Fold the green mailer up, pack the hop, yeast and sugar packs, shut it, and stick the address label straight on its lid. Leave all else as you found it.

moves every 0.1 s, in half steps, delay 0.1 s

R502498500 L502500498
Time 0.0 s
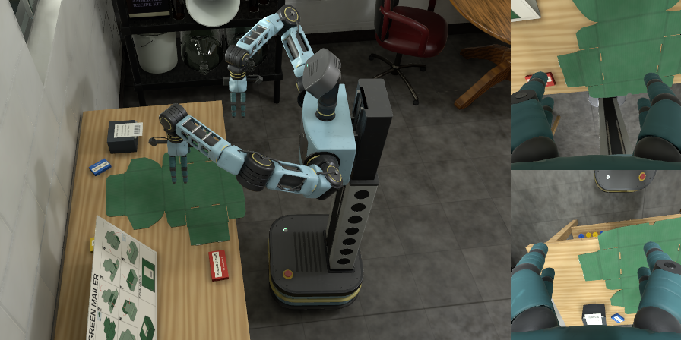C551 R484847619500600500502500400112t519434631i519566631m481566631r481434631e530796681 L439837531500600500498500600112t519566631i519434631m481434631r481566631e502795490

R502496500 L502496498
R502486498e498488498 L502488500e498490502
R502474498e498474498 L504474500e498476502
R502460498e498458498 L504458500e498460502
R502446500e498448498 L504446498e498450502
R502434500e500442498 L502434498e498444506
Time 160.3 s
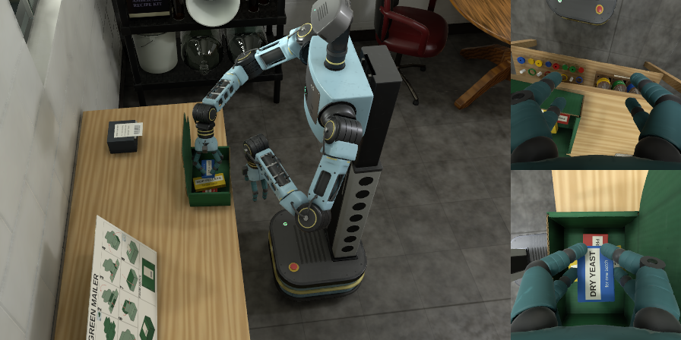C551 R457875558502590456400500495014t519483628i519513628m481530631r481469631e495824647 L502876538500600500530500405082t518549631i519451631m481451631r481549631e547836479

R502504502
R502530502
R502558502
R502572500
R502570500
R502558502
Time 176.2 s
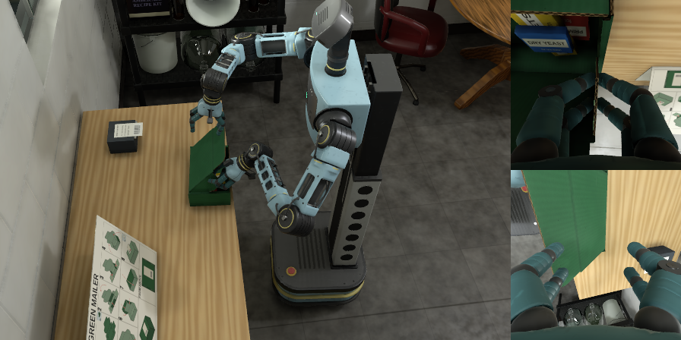C551 R457836570480598500402480496076t519454631i519546631m481547631r481454631e491800641 L465872542426567496507502400000t518507630i519494630m481493630r481506630e533833473

hold
hold
hold
L500500500500500500500
R508504502 Lt500492497i500511495m500513494r500488494
R516512504500498500500 Lt500501500i500501500m500501500r500501500
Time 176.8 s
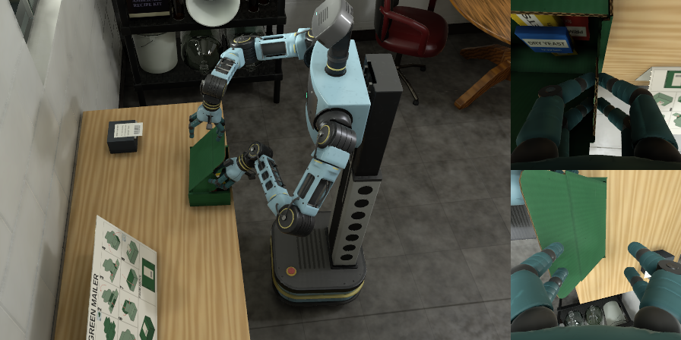C551 R457837568479598499402479496077t519454631i519547631m481547631r481453631e491801639 L465872542426567496507502400000t518507630i519494630m481493630r481506630e533833472

R522518506 Lt500502500i500498500m500498500r500502500
R522520506500498500500 Lt500503500i500497500m500497500r500503500
R516516506500498500500
L502498502
R508504502 L510488502t500503500i500495500m500496500r500505500
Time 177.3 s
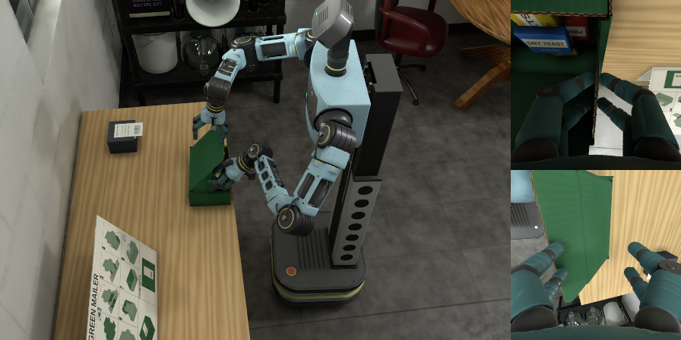C551 R460840568479598499402479495077t519454631i519547631m481547631r481454631e491803641 L464873541426567496507502400004t518511631i519491631m481489631r481509630e533833472

L524474504498500500500t500504500i500495500m500496500r500505500e496492496
Rt500499500 L534460503t500505500i500494500m500495500r500506500
L542450503496502500500
Rr500498500 L538452491i500497500r500503500
Rt499499500 L528464473
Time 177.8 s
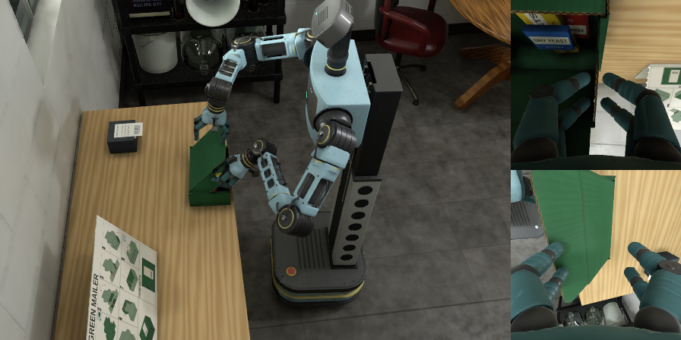C551 R460840568479598499402479494077t519454631i519547631m481547631r481454631e491803641 L469866542426567496506501400015t518516631i519485631m481484631r481515631e533831471

R504500502500500502500t499498500i500501500r500497500 L515480448m500499500
R508504502502500504500 L503490422
R520514502506502508500t500495500i500503500m500503500r500494500 L490498412504498496500
R540528503510504516500t500495500i500503500 L474504418510494492500
R552538503512508522500t500493500i500505500m500505500r500492500 L455512439522490484500
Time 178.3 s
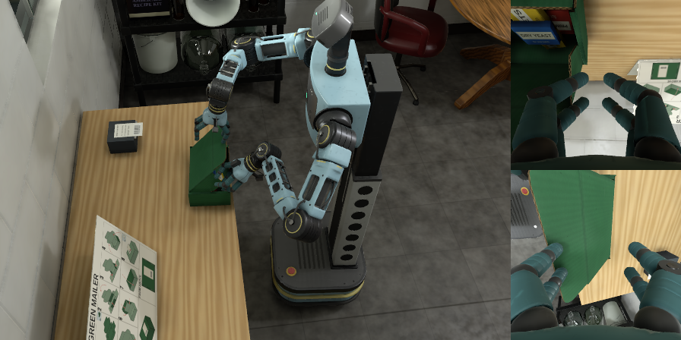C551 R462841568477597501403477495081t518451631i519548631m481548631r481451631e492804641 L471863529427568496506501400017t518517631i519484631m481483631r481517631e540822459

R558546505512512524500t500494500r500496500e502510492 L429520461534484477500
R554548507512514524500t500492499i500505500m500505500r500497500e500506490 L406528480547478467500
R550550509508516524500e500504488 L382534492561472461500
R548554511506520524500t501493499i500504500m500505500r500497500e502510486 L368538504569466455500
R546558511504522526500t501494499i500503500e502510484 L364540515573462455500
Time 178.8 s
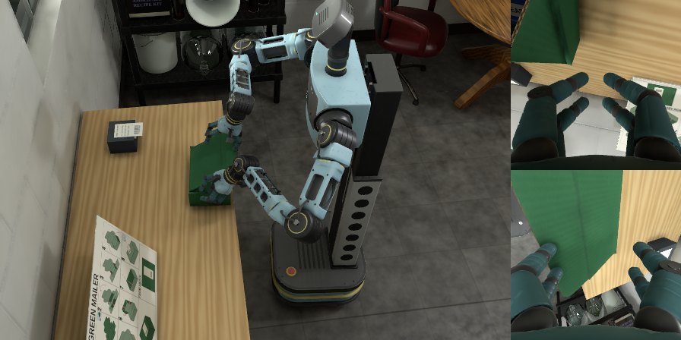C551 R472851569462592511408461501094t518443631i519554631m481554631r481445631e492806639 L454869523442581508522526406017t518517631i519484631m481483631r481517631e534820461

R544560513502524526500t501493499i500505500m500505500r500496500e504516480 L369542534573454455500
R542564513500524526500e506524480 L379546554569446457500
R538566515496526526500t500494499i500505500m500504500r500496500 L395550580563440457500
R534566515494526526500 L412554600555434459500
R530566515490526524500t500495499i500503500m500503500r500496500 L424554615549430459500
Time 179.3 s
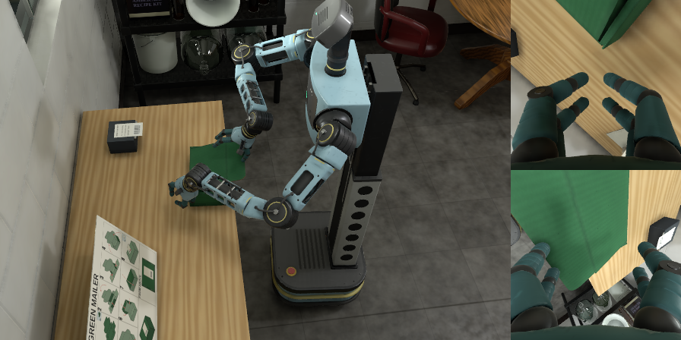C551 R479863572448583520418445515108t519436630i519560631m481560631r481440631e494811635 L429879532462586533563550440017t518517631i519484631m481483631r481517631e517826482

R526566518486524524500i500502500 L432554623545426461500
R520564520474518526500t500498500 L446554627541426463500
R516562522461508531500t500500501m500501500e519528544 L466550627539428467500
R510558524447498533500t500502501e519518570 L490542620536434473500
R504558524437488537500t500503501e526516588 L508532606532442479500
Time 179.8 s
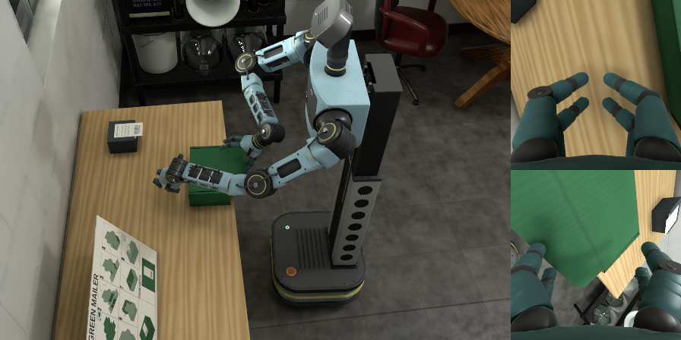C551 R483876575435575515433435535112t519432630i519563631m481563631r481437631e497819640 L416889555466584542592540495017t518517631i519484631m481483631r481517631e506825511

R498552522439482535500t500504501e538524597 L522524584524458482500
R496544516447478531500i500498500m500498500r500502500e546528591 L531516557516478484500
R496532512462482525500t500507502i500490502m500490502r500510502e541526569 L529508533508492486500
Rt500501500i500501500m500500499r500500499
R498510504492494508500i500503499m500502499r500498499
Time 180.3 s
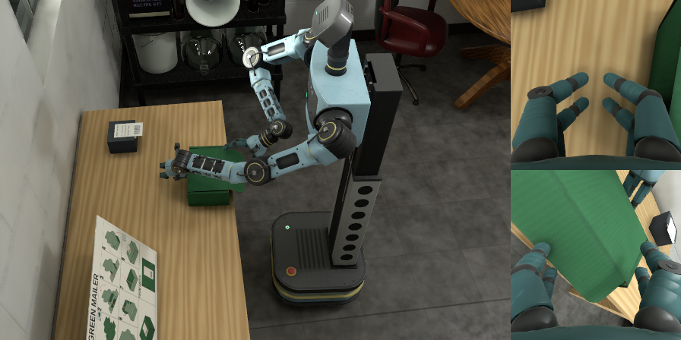C551 R483884578421559481442439553104t519438632i519558632m481559632r481441632e505823655 L420893569467583545594527520017t518517631i519484631m481483631r481517631e507826517

Rt499498499m500505499
L506500500r500501501
Lr500502501
Rt499498499r500499500 Lt500501501
R498498500504500502500
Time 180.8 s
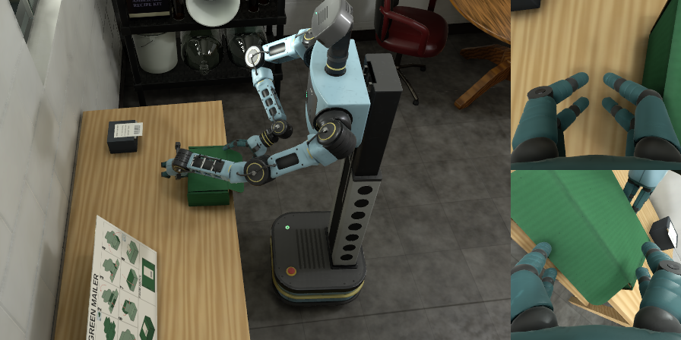C551 R482885578421557478442439554109t519438631i519563631m481563631r481437631e506823657 L421894570468583545595525520017t518517631i519484631m481483631r481516631e507826517

R492492498506498506500t499498499 L500500498
R486486498508496508500e502502502 L498500496500498502500
R478484496506488514500e508500516 Lr500502500
R470484497502482516500 L498498496
R460476493500476514500t499501501 Lt500500499
R450464493502474506500t499502501
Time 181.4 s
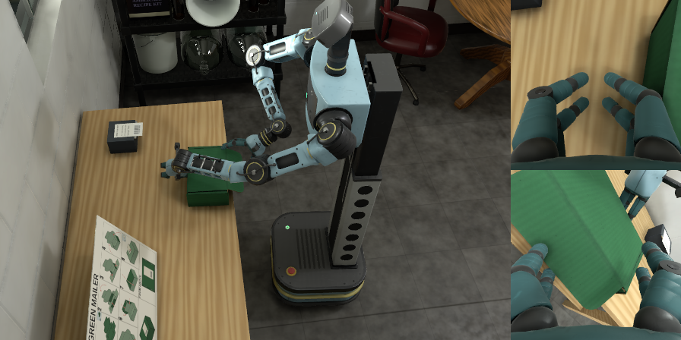C551 R480883577419553473441435548112t518434630i519563631m481563631r481433629e506822660 L420894569467583545594526521018t518517632i519484631m481483631r481516631e507826518

R442452489504474496500t499503502r500507503 L504498500
R436448489506478486500t500505502i500498501m500498501r500512505 Lr500504500
R436446489510484478500e470420517
R442448489512488474500t500507502i500492502m500493502r500518507e468420505
R454456489512494476500t500510503i500487503m500488503r500522508e470432495 Lr500504501
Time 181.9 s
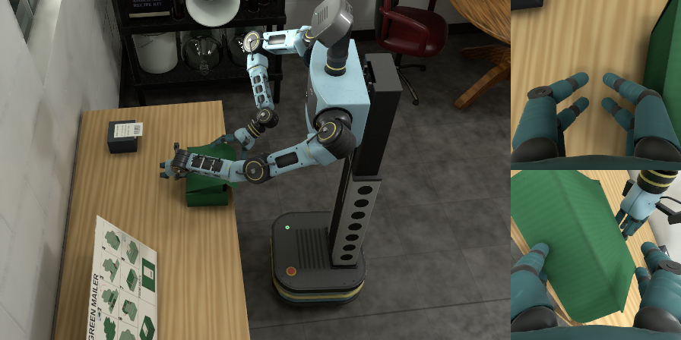C551 R470875575430560462429439535109t519437631i519562632m481562632r481428628e502808665 L420894569467583545594526521016t518516631i519484631m481483631r481516631e506825518

R466466489510496478500t500510503i500485503m500486503r500522507e476446488 Lt501502501r500504501
R474476490512498482500t500508502m500489502r500519505
R480482490514498484500i500493501m500493501r500515503
R486486488522496488500t500503500i500496500m500495500r500512502 Lt500501500
R492488486528494489500t500503500i500497500r500510501
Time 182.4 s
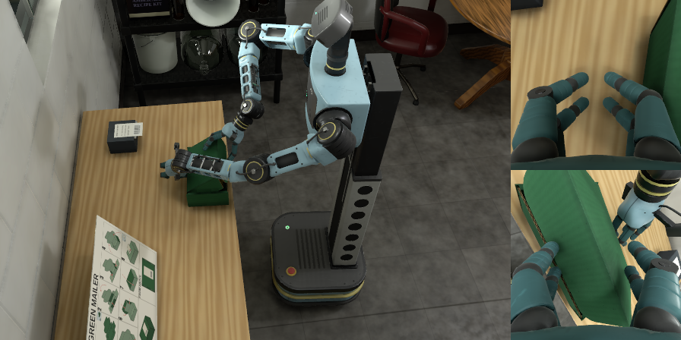C551 R464870574441573465419449529082t519448634i519546635m481547635r481445634e498799662 L420894569467583545594526521018t519518631i519484631m481483631r481518631e507825518

R496488484534492491500i500497499m500497499r500509500
R496490484538490493500t500499499i500504499m500504499r500503500
R498490482540488493500i500504499m500504499e471462433 Lt499501500
R500492482540488493500t500500499i500503499m500503499r500502500e473462427
R500492482540488491500i500500499e477468428 Lr500501500e498498498
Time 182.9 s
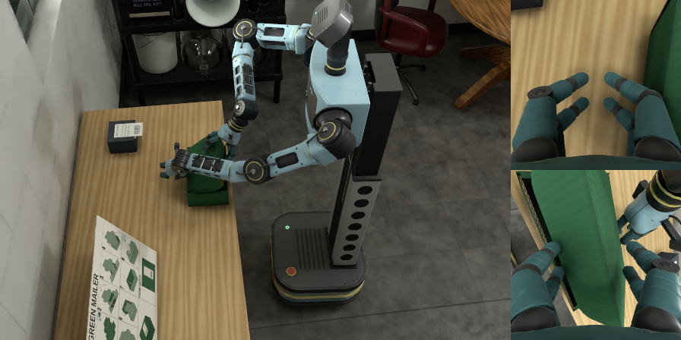C551 R463869571448583480415449512082t519448633i519547634m481547634r481447633e492793651 L420894569467583545594526521018t519518631i519484631m481483631r481518631e507826517

R500492482538490491500m500499499r500505500e483476430
R498494486532490489500t500502499i500498499m500498499r500506499
R500498490524492488500t500503500 Lt501500500
R500502494516496484500t500504500i500497500m500498500r500506500 Lr500500499
R500504496508498482500t500505500i500496499m500496499r500507500
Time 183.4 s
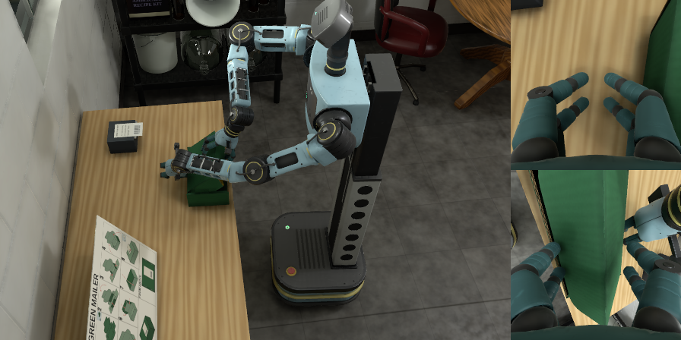C551 R463869569455589495411455495079t519450632i519545632m481546633r481450632e489789641 L420894569467583545594526521018t519518631i519484631m481483631r481518631e506825517

R500506498504500480500t500505500
R502504498502500480500t500505500i500496500m500496500r500506500 Lt499500500r500501500
R502502500502500484500t500506499i500496499m500495499r500507499
Rt500506499i500495499r500507499
Rt500507499i500495499m500495499r500508499 Lr500501501
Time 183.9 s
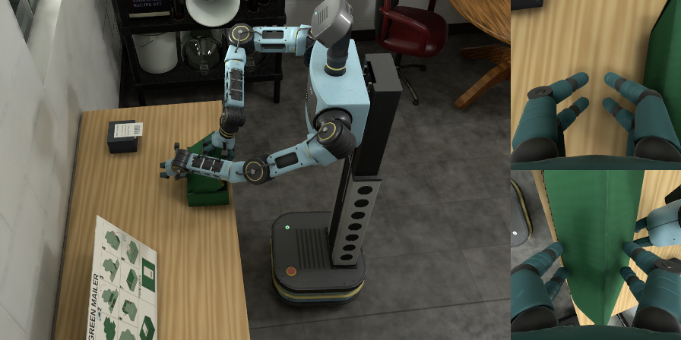C551 R464870569467595498406467494068t519456631i519539632m481540632r481456632e489790641 L420894569467583545594526521018t518517631i519484631m481483631r481517630e506825517

Rt500508500i500493499m500493499r500509499
Rt500508500i500492499m500492499r500509499 Lt500499500r500501501
Ri500492499m500492499r500507500
hold
Ri500495500
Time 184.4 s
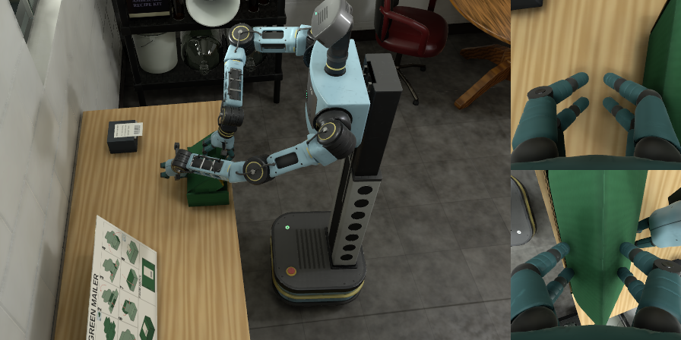C551 R464870569469595498405468494057t519462631i519535631m481536631r481463631e489790641 L420894569467583545594526521017t518516631i519484631m481483631r481517631e506826517

R500504498500500498500 Lt500501500
R492520498500498490500t500502500i500497500m500497500r500503500
R488536500502496482500t500501500i500499500m500499500r500501500
R492546500502496484500t499500500i500501500m500502500r500499500 Lt501501500
R504548502502498488500i500502500m500503500e502522490
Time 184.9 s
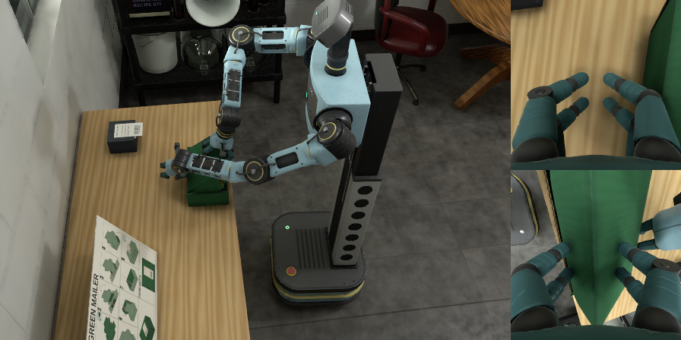C551 R463873569474597498404474493057t519461631i519534631m481535631r481461631e489793640 L420894569467583545594526521017t518516631i519484631m481483631r481517631e506825517

R522540504502500490500t500501500i500502500m500503500r500501500
R536530505502500484500t500501500i500502500r500501500
R540526505502500474500t500502500i500500501m500500501r500502500
R538524505503500466500t500505500i500493500m500493500r500507500 Lr500500499
R528526503503500468500t500501500i500499501m500499501r500501500
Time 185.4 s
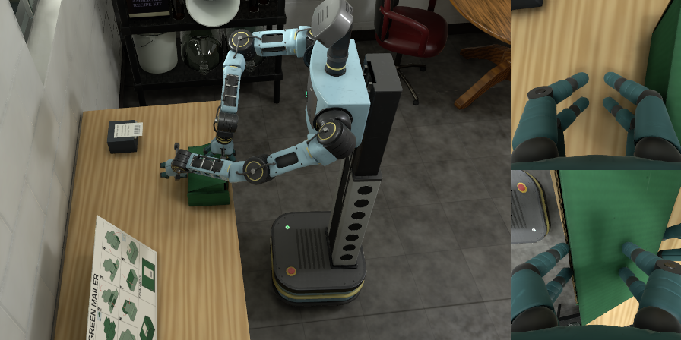C551 R467880569485599499401485492062t518461631i519539631m481539631r481461631e490796639 L420894569467583545594526521018t519517631i519484631m481483631r481517631e506825517

R518528500502500474500
Ri500501500
R506512500500500490500m500501500
hold
hold
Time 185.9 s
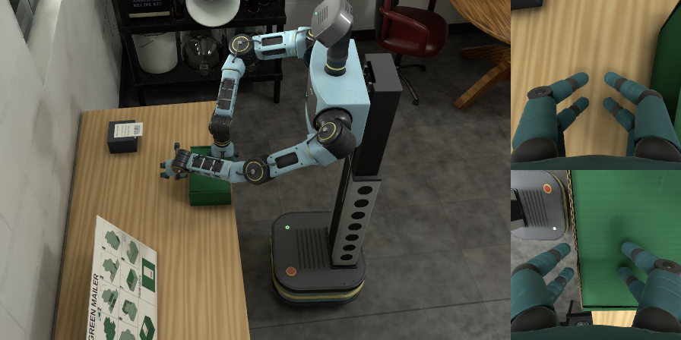C551 R470884570499600500400499492061t518462631i519539631m481540631r481462631e490800638 L420894569467583545594526521018t519517631i519484631m481483631r481517631e506825517

hold
Rm500498500
R502500500500500500500
Ri500499500
Rm500497500
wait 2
R500502500i500498500
Rm500497500
R500504498
hold
Rm500498501
R502502500500498498500i500499501
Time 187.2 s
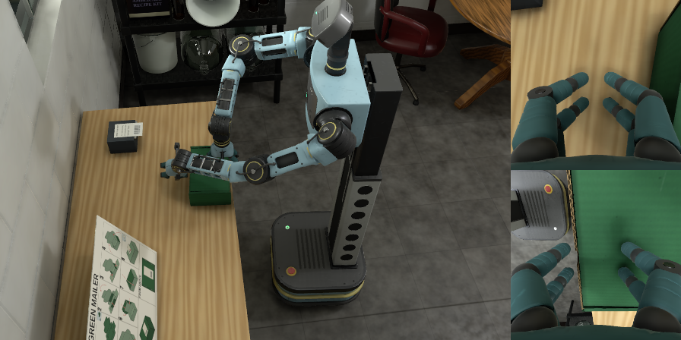C551 R470884569499600500400499492060t518462631i519538631m481538631r481462631e490800637 L420894569467583545594526521018t519517631i519484631m481483631r481517631e506825517

hold
hold
hold
R514480506500502508500 L504472476484504502500t500498499i500502499m500503499r500498499
R524458514498504520500t500501500i500499500m500498500r500501500 L507446452468508505500t500495498i500507498m500508497r500493498
R526442522498504526500t500505499i500494499m500494499r500507499 L513430434456508505500t500499500i500501500m500501500r500499500
